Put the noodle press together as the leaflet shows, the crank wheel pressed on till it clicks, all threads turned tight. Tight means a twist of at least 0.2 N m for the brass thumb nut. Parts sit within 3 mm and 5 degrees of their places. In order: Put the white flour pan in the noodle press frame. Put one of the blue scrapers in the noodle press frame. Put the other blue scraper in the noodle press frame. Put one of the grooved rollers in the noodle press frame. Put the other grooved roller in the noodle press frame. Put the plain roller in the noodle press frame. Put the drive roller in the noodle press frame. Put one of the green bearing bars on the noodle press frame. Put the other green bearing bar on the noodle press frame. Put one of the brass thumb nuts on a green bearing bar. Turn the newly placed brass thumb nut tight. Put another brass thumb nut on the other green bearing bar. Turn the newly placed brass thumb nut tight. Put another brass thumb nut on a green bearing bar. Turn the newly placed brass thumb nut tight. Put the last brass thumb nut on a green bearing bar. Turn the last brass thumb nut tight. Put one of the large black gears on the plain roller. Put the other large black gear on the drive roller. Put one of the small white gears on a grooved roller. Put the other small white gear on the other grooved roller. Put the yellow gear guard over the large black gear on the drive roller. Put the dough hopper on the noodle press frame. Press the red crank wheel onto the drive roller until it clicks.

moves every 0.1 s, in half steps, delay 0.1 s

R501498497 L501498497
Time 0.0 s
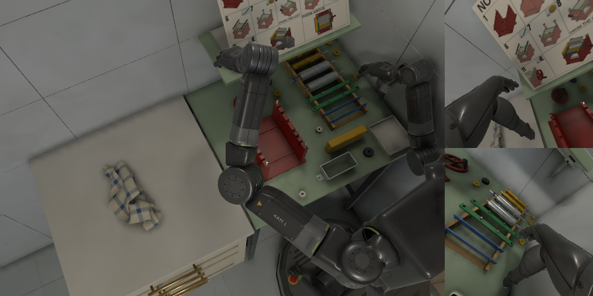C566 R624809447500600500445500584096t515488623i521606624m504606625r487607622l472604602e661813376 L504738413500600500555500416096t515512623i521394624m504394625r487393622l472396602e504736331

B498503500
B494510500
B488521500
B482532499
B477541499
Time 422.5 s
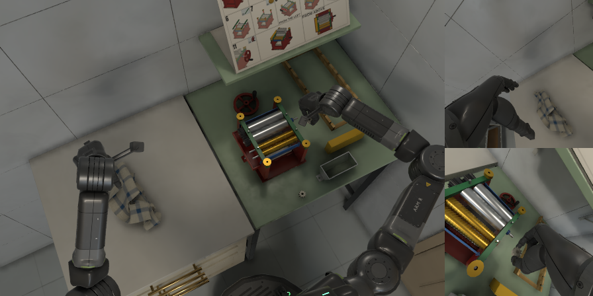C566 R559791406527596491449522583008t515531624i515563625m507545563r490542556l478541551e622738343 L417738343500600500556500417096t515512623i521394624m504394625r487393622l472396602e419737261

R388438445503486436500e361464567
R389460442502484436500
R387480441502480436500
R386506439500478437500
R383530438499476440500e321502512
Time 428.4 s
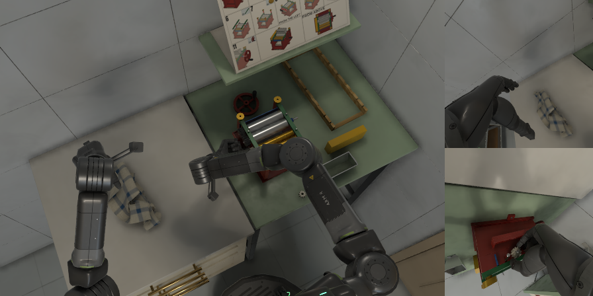C566 R513806383594518530466571562018t515524624i515570625m507544568r490541561l478539556e545744350 L417738343500600500556500417096t515512623i521394624m504394625r487393622l472396602e419737261

R492498492r500500502
R490498491m500500502r500500502l501500502
Rr500500502
Rl500500502
hold
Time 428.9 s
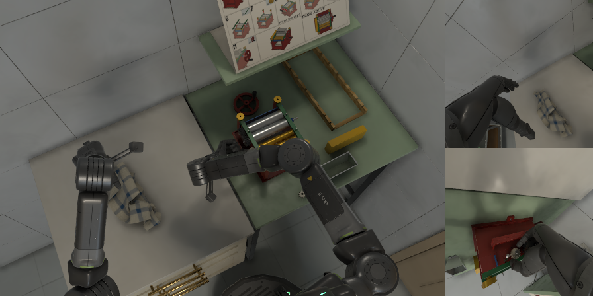C566 R512806382594518529467571562018t515524624i515570625m506543574r490540565l479539558e543744349 L417738343500600500556500417096t515512623i521394624m504394625r487393622l472396602e419737261

hold
hold
R490484491500498504500
R481466486502498510500t500498500i500501500
R492434480501496523500
R516412476500494537500e580430530 Le501502502
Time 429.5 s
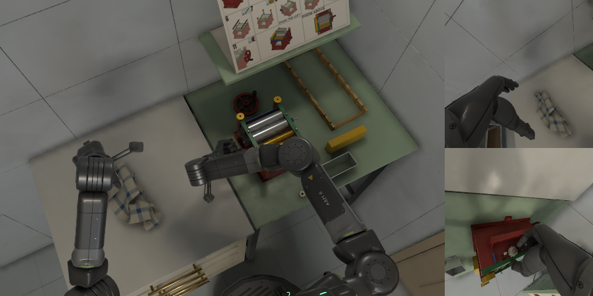C566 R509803380592522531463569562019t515523624i515571625m506543574r490540566l478539560e543742349 L417738343500600500556500417096t515512623i521394624m504394625r487393622l472396602e419737261

R550410470495492550500
R575428462489490557500
R590454460482488560500
R591474460476486558500
R586494462472484553500
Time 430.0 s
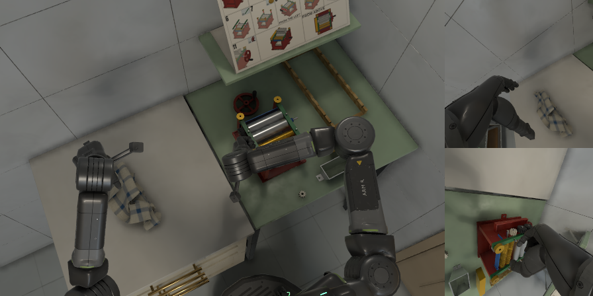C566 R524787371567566534428547550020t515522624i515571625m506544574r490540566l478539560e585730356 L417738343500600500556500417096t515512623i521394624m504394625r487393622l472396602e419737261

R580508464469482550500
R575520466467482544500
R572530470465480541500
R570542471461476536500
R571554473458474535500
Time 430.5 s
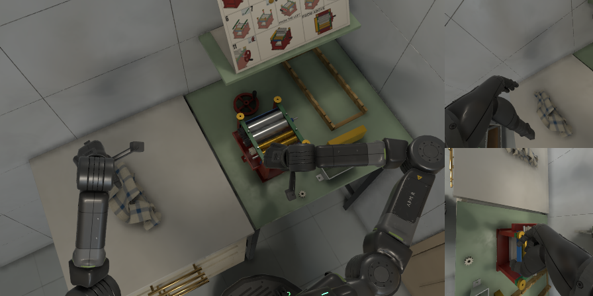C566 R540793364535591522408529528020t515522624i515571625m506544574r490540566l478539560e619736345 L418738343500600500556500417096t515512623i521394624m504394625r487393622l472396602e419737261

R570566475456472534500
R566578477452472531500
R560592477453470526500
R550600479454470524500
R534588483464474517500
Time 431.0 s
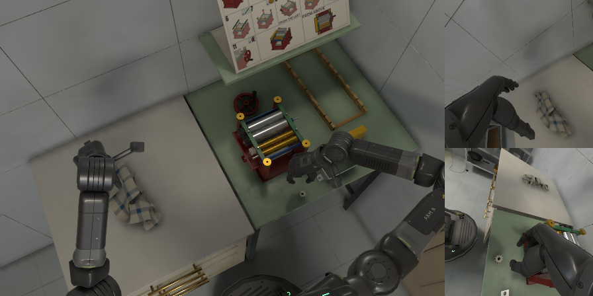C566 R555812357509599489400509497020t515522624i515571625m506544574r490540566l478539560e639741329 L418738343500600500556500417096t515512623i521394624m504394625r487393622l472396602e420737261

R519566488477482512500
R507536491487490505500
R501514493
hold
hold
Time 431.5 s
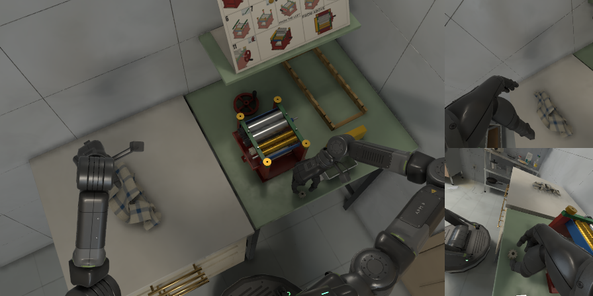C566 R559825354504596474401500486020t515522624i515571625m506544574r490540566l478539560e635744332 L417738343500600500556500417096t515512623i521394624m504394625r487393622l472396602e419737261

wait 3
R499496498
hold
R497496497
R497496497
hold
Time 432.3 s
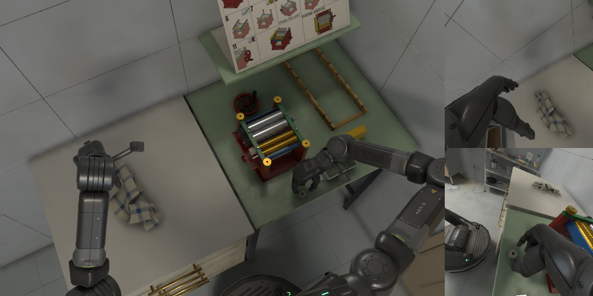C566 R559824354504596474401500486020t515522624i515571625m506544574r490540566l478539560e635744332 L417738343500600500556500417096t515512623i521394624m504394625r487393622l472396602e419737261

hold
hold
R500508496
R500520494503500501500
R499528492e491500510
R499526492
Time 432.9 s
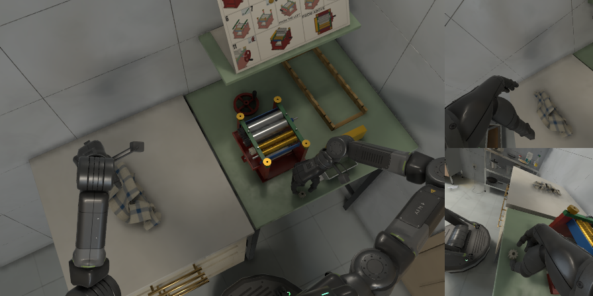C566 R558826354504597474401500486020t515522624i515571625m506544574r490540566l478539560e635744333 L417738343500600500556500417096t515512623i521394624m504394625r487393622l472396602e419737261

R498514496
hold
hold
hold
Rt500504500i500495500
hold
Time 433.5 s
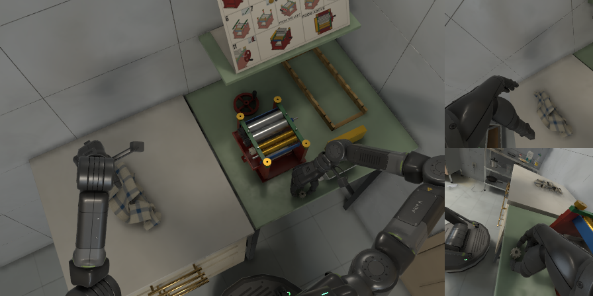C566 R558830354503597475401500486020t515522624i515571625m506544574r490540566l478539560e634744334 L417738343500600500556500417096t515512623i521394624m504394625r487393622l472396602e420737261

Rt500504500i500495500
Rt500503500i500495500
Rt500503500i500495500
Rt500503500i500494500
Rt501500500i500498499
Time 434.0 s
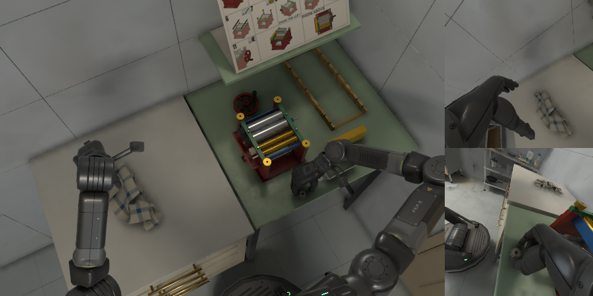C566 R558830354503597475401500486012t515527624i515564626m506544574r490540566l478539560e634744334 L417738343500600500556500417096t515512623i521394624m504394625r487393622l472396602e420737261

Rt501509498i502490497m500500499r500500499l501500499
Rt501519494i503482493m500500497r500500497l501500497
Rt502526491i504477490
R498492496m500500497r500500497l501500497
R498484496i504477491m500500497r500500497l501501497
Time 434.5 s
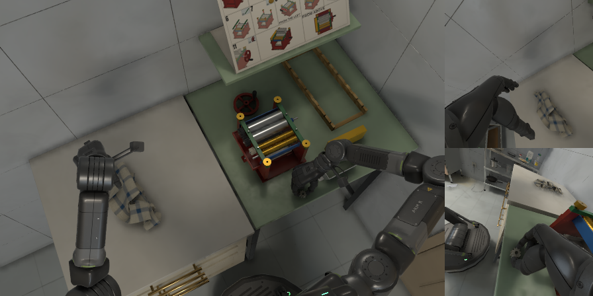C566 R558830354503597475401500486009t515529624i516561625m506544571r490540563l479539557e634744334 L417738343500600500556500417096t515512623i521394624m504394625r487393622l472396602e420737261

R499480498m500500497
Rm500500497r500500497l500500498
Ri504476490m500500497l500500498
Rm500500497r500501497l500500498
hold
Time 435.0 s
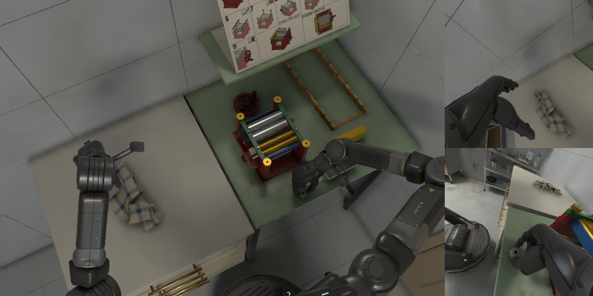C566 R558828354503597475401500486007t513530623i525560626m507544566r490540559l479540553e635744333 L417738343500600500556500417096t515512623i521394624m504394625r487393622l472396602e420737261

Rt508523492i492478489m500500497r500501498l500501499
Rt513521493i490478489m500501498r500501498l500501499
Rt510512497i492486494m500501498
Rt504509498i501489496r500501499l500501499
Rt495511496i502488496r499501499
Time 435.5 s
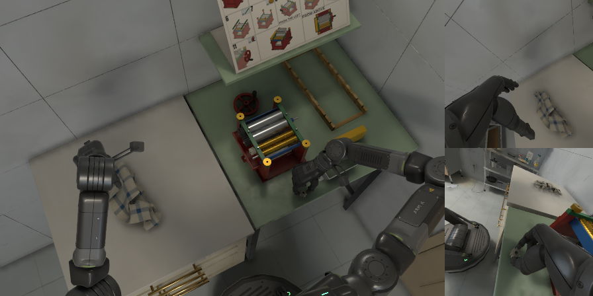C566 R558828354503597475401500486010t515528624i516561625m507545563r490542556l478541551e634744333 L417738343500600500556500417096t515512623i521394624m504394625r487393622l472396602e420737261

Rt495512496
Ri502487496
R500498496r500501500
Rt501513497i502486495
hold
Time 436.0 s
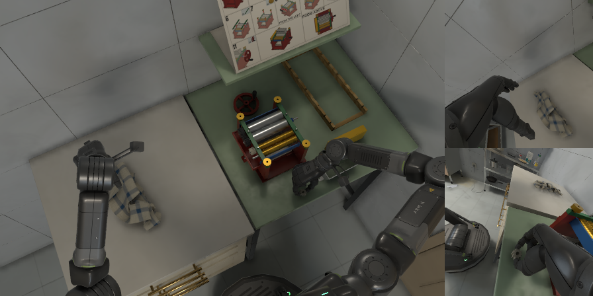C566 R558828353503597475401500486009t507529623i517561625m507545563r490543556l478542551e635744333 L417738343500600500556500417096t515512623i521394624m504394625r487393622l472396602e420737261

Rt502514497
Ri502486495
R498496496502500499500t502515496i502485495
R493486494511508495500t503516496
R485476491523518488500i502484494
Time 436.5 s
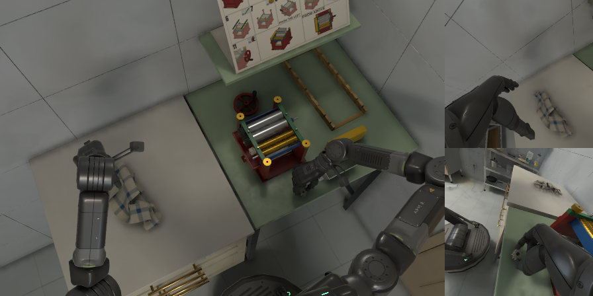C566 R558827353504597477401501487008t504529623i517559625m507545563r490543556l478542551e635743332 L417738343500600500556500417096t515512623i521394624m504394625r487393622l472396602e419737261

R475468487534526482500
R468468485539528479500t505517496
R459468485539528475500t505518495i501483493
R453470485540528472500t506520494i502481492
R448470489541528468500t506521493i503479490
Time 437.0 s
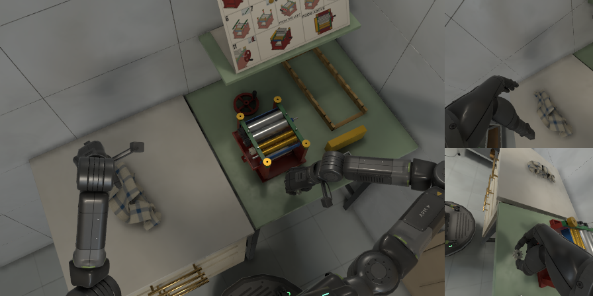C566 R552821351519598502402518510007t502529622i517559625m507545563r490543556l478542551e637742330 L418738343500600500556500417096t515512623i521394624m504394625r487393622l472396602e419737261

R443472493540528466500t506522493i503478490
R438470498538528460500i500480491
R435472501536526457500
R429470506532522452500i503480491
R426474509527520450500e297490554
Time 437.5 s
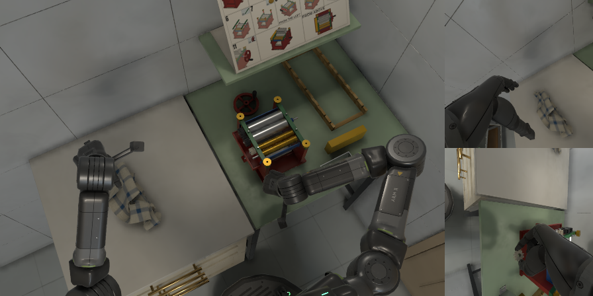C566 R538814352551583524417540539004t496531620i516556624m507545563r490543556l478542551e611743349 L417738343500600500556500417096t515512623i521394624m504394625r487393622l472396602e420737261

R422474520523518445500
R419480530519516442500t514517497i503484493e308484509
R417486541513512443500t516519497i503483492e319478487
R419492549507508443500t516520496e324474468
R426494557499504446500t516520496i501486493e345488456
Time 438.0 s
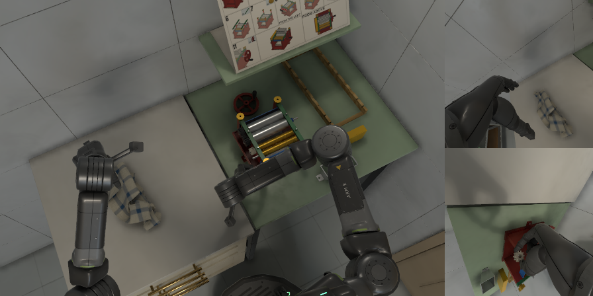C566 R518808361588541525452567557000t494534620i521551623m507545563r490543556l478542551e556738354 L417738343500600500556500417096t515512623i521394624m504394625r487393622l472396602e419737261

R439498562494502450500t516518496i498490495e371516452
R463500557492500460500t517516497i499488494e411528459
R485502547491500469500i502484492
R501502532494498481500
Rt518517497i500485493
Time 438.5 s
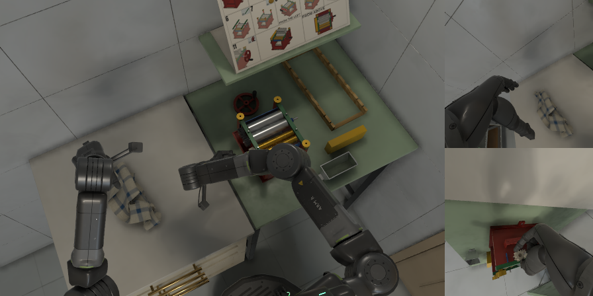C566 R509807372597513522477581554000t494535619i521552623m507545563r490543556l478542551e536742345 L417738343500600500556500417096t515512623i521394624m504394625r487393622l472396602e419737261

R504500505i498489495
Ri500486493
Ri503483491
Rt517520495i501484492
Ri498488494
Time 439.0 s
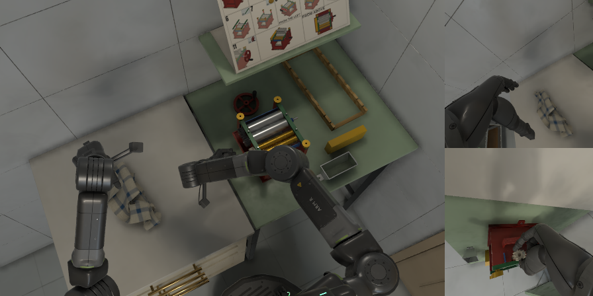C566 R510807374597511523478582553000t496534620i523552623m507545563r490543556l478542551e535743345 L417738343500600500556500417096t515512623i521394624m504394625r487393622l472396602e419737261

Rt517516496i494492496
Rt519517496i494483492
Rt519517496i499476489
hold
Rt513524493i505472488
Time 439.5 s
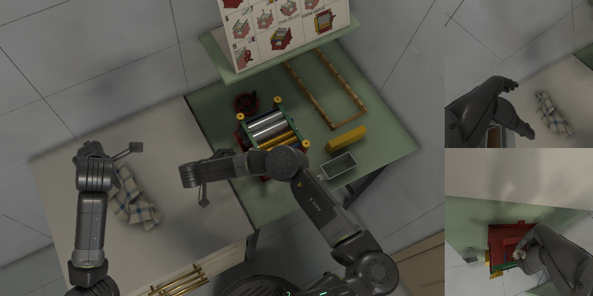C566 R510807374597511523478582553007t502531622i516560625m507545563r490543556l478542551e535743345 L417738343500600500556500417096t515512623i521394624m504394625r487393622l472396602e419737261

Rt509526492i505473488
R504498500t507526491
R506498500
Rt511525493i503477489
hold
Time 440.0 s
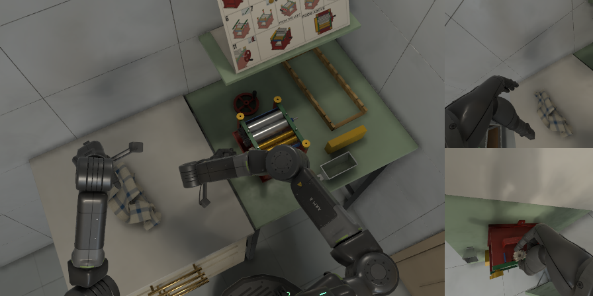C566 R510807374597511523478582553003t495532621i518554624m507545563r490543556l478542551e536743345 L417738343500600500556500417096t515512623i521394624m504394625r487393622l472396602e419737261

Ri502481491
hold
R502498499503502501500i501485492
R502500499512502502500
R502500499519504503500
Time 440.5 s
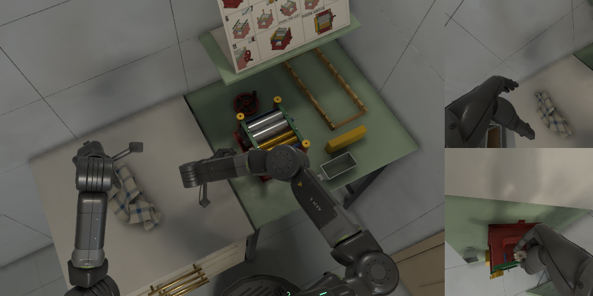C566 R510807374597511522478581554000t492536619i520551623m507545563r490543556l478542551e536743345 L417738343500600500556500417096t515512623i521394624m504394625r487393622l472396602e419737261

R504502498524504505500
R504502498526504506500t524522496i501481491
R504502498526504506500
R502502499526504504500
R502502499526504504500
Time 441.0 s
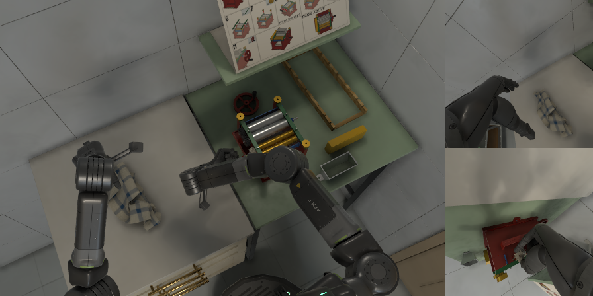C566 R510808374597511521477567570000t493533620i517552624m507545563r490543556l478542551e535744344 L417738343500600500556500417096t515512623i521394624m504394625r487393622l472396602e419737261

R502502499526504504500t523526493
R504500498524504505500
R504500500521504504500t521527493i504480490
hold
hold
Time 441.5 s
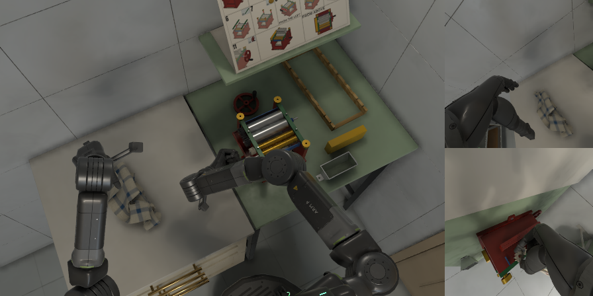C566 R511809374597510520477551583001t493532621i517552624m507545563r490543556l478542551e533746343 L417738343500600500556500417096t515512623i521394624m504394625r487393622l472396602e419737261

hold
hold
Rt520526493
hold
hold
R502498499498506505500
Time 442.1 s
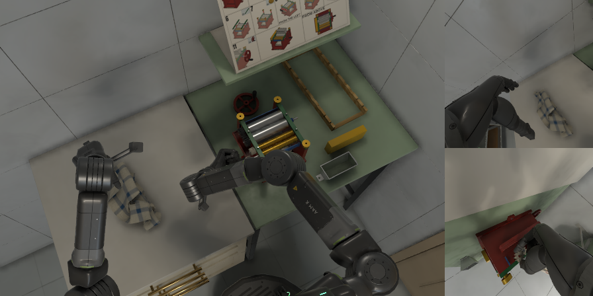C566 R511809374597510520478551583001t493532621i517552624m507545563r490543556l478542551e533746343 L417738343500600500556500417096t515512623i521394624m504394625r487393622l472396602e419737261

R504500500496510510500
R507500501497510508500
R510500502
R507498501t519525494
R505498502
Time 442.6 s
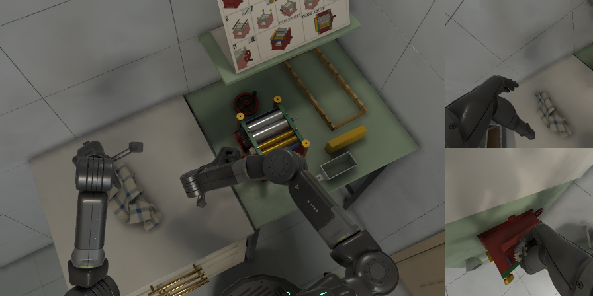C566 R511809374598515514480551583000t493533620i517552624m507545563r490543556l478542551e534746344 L417738343500600500556500417096t515512623i521394624m504394625r487393622l472396602e419737261

R504496500e497492499
hold
R503496497
R503496497501500502500
R506498498
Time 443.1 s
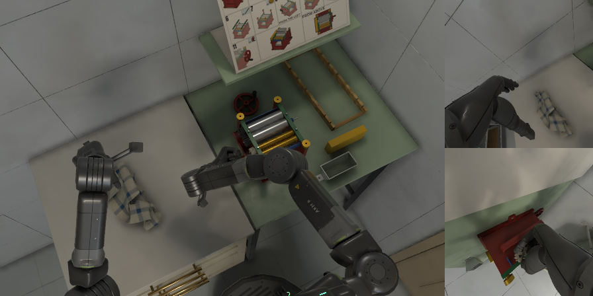C566 R512809375598515515480552583000t492534620i518551624m507545563r490543556l478542551e534745344 L417738343500600500556500417096t515512623i521394624m504394625r487393622l472396602e419737261

R504500498
R504500500
R503500501
R503498501
hold
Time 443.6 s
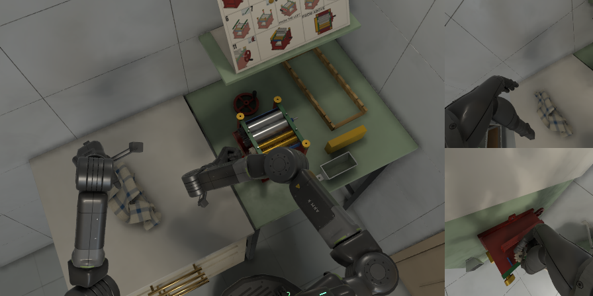C566 R512809375598516515479551583000t492534620i518551624m507545563r490543556l478542551e535745344 L417738343500600500556500417096t515512623i521394624m504394625r487393622l472396602e419737261

R504496500
hold
Rt519524494
R504498498
hold
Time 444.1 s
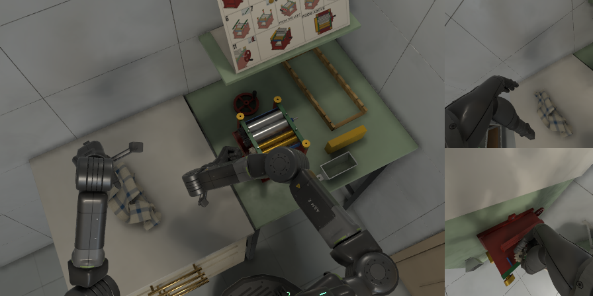C566 R513809375598516515479551583000t491534620i518551624m507545563r490543556l478542551e535745345 L417738343500600500556500417096t515512623i521394624m504394625r487393622l472396602e419737261

Rt525525494i503480490
hold
hold
hold
R504498498
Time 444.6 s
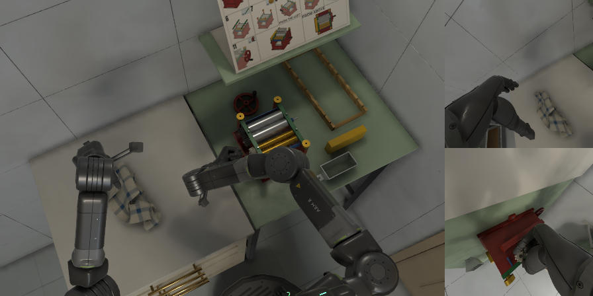C566 R513809375598516515479551583000t490536618i519547623m507545563r490543556l478542551e535745345 L417738343500600500556500417096t515512623i521394624m504394625r487393622l472396602e419737261

R506498500
R509498501
R512498504
R512498504
R512498504
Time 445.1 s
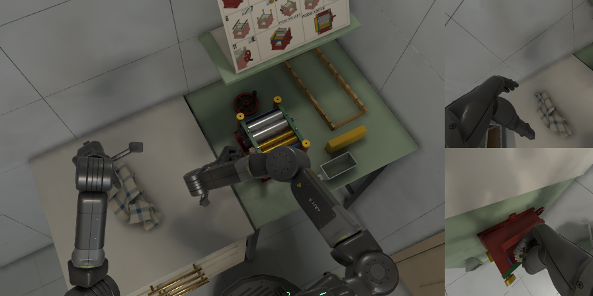C566 R514809375598515515479551583000t490536618i519547623m507545563r490543556l478542551e536744345 L417738343500600500556500417096t515512623i521394624m504394625r487393622l472396602e419737261

R510498502
R510498502
R507498501
hold
R504498500
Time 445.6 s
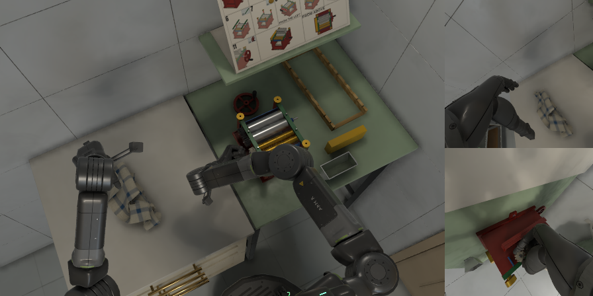C566 R516809377598515515479551583000t490536618i519547623m507545563r490543556l478542551e538744346 L417738343500600500556500417096t515512623i521394624m504394625r487393622l472396602e419737261

hold
hold
hold
R501496497496498500500t524524495
R501496497493496499500t523519498i501488494m500499503r500499502l500499501
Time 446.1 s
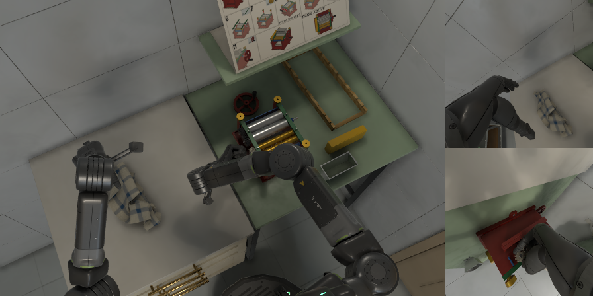C566 R516809377598515515479551583000t490536618i519547623m507545563r490543556l478542551e538744346 L417738343500600500556500417096t515512623i521394624m504394625r487393622l472396602e419737261

R501494497488494498500t521507503i499503500m500499506r500499504l501498505
R501492497484492498500t519500505i497509502m500498508r500497507l500499505
R501492497482492499500t518495504i496513501m500499508r500498507l501499507
R502494499481490497500t520503502i498504500m500500506r500499505
R504494498481490497500t520500500i497507499m500500502r500500502l501499503
